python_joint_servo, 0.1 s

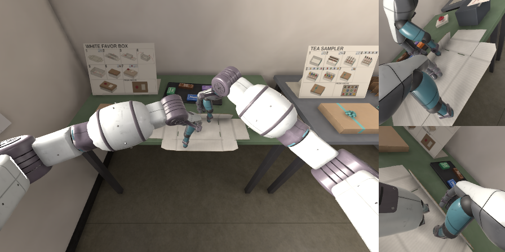R joints 77 31 -50 96 43 -79 25, 798 -79 851, -10 -4 -99, 92 37 -10, 59, tips 21 17 153, 31 93 154, 6 99 154. L joints 86 35 -75 108 41 -70 45, 694 -9 806, -6 4 -100, -88 46 7, 98, tips 22 1 154, 30 -116 155, 6 -118 154. Torso joints 431. Base. Head 0 47. Camera 217 0 1384, 68 0 -73, 0 -100 0
right.servo_j([1.351, 0.536, -0.875, 1.676, 0.755, -1.372, 0.440])
right.gripper.move(0.059)
right.move_thumb(0.021, 0.017, 0.153)
right.move_index(0.031, 0.093, 0.154)
right.move_middle(0.006, 0.099, 0.154)
left.servo_j([1.496, 0.603, -1.305, 1.890, 0.720, -1.228, 0.780])
left.gripper.move(0.098)
left.move_thumb(0.022, 0.001, 0.154)
left.move_index(0.030, -0.116, 0.155)
left.move_middle(0.006, -0.118, 0.154)
torso.move(0.431)
base.move(0.000, 0.000, 0.000)
head.move(0.000, 0.819)

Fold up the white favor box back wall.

right.servo_j([1.385, 0.520, -0.868, 1.638, 0.775, -1.380, 0.410])
right.gripper.move(0.060)
right.move_thumb(0.022, 0.016, 0.153)
right.move_index(0.031, 0.094, 0.154)
right.move_middle(0.006, 0.100, 0.154)
left.servo_j([1.511, 0.608, -1.307, 1.909, 0.729, -1.251, 0.807])
left.gripper.move(0.079)
left.move_thumb(0.022, -0.009, 0.154)
left.move_index(0.030, -0.106, 0.155)
left.move_middle(0.006, -0.106, 0.154)
